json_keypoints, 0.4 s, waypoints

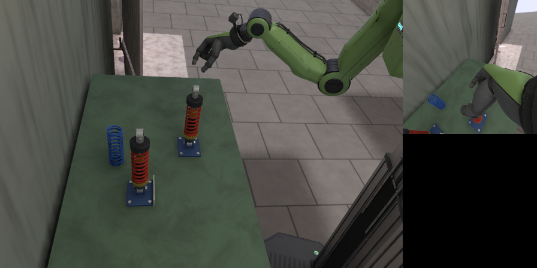R 582 -173 367, 41 49 -77, 60 -78 -18, 33, tips 15 14 124, 15 80 126, 7 44 74, -10 40 66. Base. Camera 436 772 916, 9 -75 -66, -97 -21 11
{"arm": {"points": [533.6, -232.1, 459.1, 566.4, -152.4, 371.5, 598.2, -193.4, 362.0], "thumb": [15.0, 14.1, 124.1], "index": [15.2, 80.0, 125.6], "middle": [6.6, 43.7, 73.9], "ring": [-9.9, 40.1, 65.7]}, "base": [0.0, 0.0, 0.000]}

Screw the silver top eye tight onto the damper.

{"arm": {"points": [559.7, -209.0, 468.8, 560.6, -149.5, 361.3, 603.5, -180.2, 357.6], "thumb": [15.1, 13.7, 124.5], "index": [15.2, 80.2, 125.6], "middle": [6.6, 43.6, 73.3], "ring": [-9.9, 40.1, 65.8]}}
